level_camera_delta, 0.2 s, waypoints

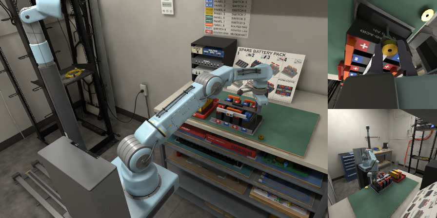R 426 703 1041, 1 100 -1, 1 -1 -100, 25. Base. Camera 836, -5 54 84, 100 9 0

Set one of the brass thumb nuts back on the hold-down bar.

R503501501500556500476 B500500500
